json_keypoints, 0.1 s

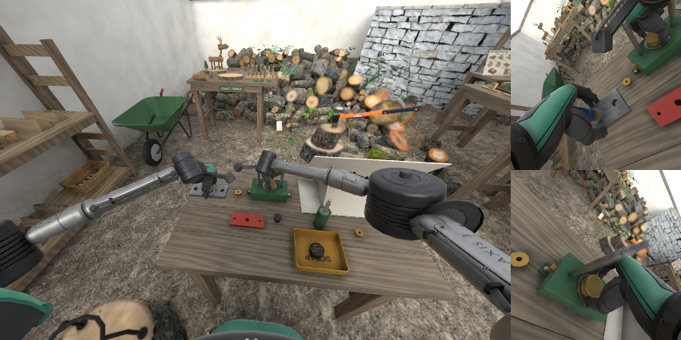R 616 -7 78, 0 -17 -99, 100 -2 1, 41, tips 15 18 124, 24 74 125, 7 73 125, -10 43 56, -22 42 51. L 497 214 146, 0 16 -99, -100 2 1, 47, tips 15 -16 124, 24 -79 126, 7 -79 126, -10 -43 56, -22 -42 51. Base. Head 5 40. Camera 102 8 610, 74 7 -67, 9 -100 0
{"right": {"points": [616.1, 12.6, 195.9, 585.9, -6.9, 77.5, 646.7, -8.0, 77.8], "thumb": [15.2, 17.7, 124.4], "index": [24.0, 74.0, 125.2], "middle": [6.5, 73.2, 125.0], "ring": [-10.2, 43.5, 55.7], "little": [-22.1, 42.0, 51.1]}, "left": {"points": [497.5, 194.5, 264.2, 463.5, 214.5, 146.0, 530.8, 213.3, 145.6], "thumb": [14.8, -16.3, 124.4], "index": [24.4, -78.5, 125.6], "middle": [6.8, -78.6, 126.0], "ring": [-10.1, -43.4, 56.2], "little": [-22.1, -42.1, 51.2]}, "base": [0.0, 0.0, 0.000], "head": [0.089, 0.696]}

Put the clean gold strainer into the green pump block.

{"right": {"points": [616.1, 12.5, 194.0, 593.5, -7.2, 75.5, 639.5, -8.0, 75.8], "thumb": [16.1, 35.0, 121.5], "index": [22.8, 64.6, 123.4], "middle": [6.0, 65.3, 123.0], "ring": [-10.3, 43.7, 55.4], "little": [-21.7, 42.1, 51.2]}, "left": {"points": [496.9, 194.1, 266.8, 470.4, 214.0, 148.5, 522.8, 213.0, 148.3], "thumb": [19.3, -63.3, 105.5], "index": [21.1, -53.6, 119.5], "middle": [6.2, -53.7, 117.8], "ring": [-10.3, -42.7, 56.0], "little": [-21.5, -41.7, 51.1]}, "base": [0.1, -0.1, 0.000], "head": [0.091, 0.696]}
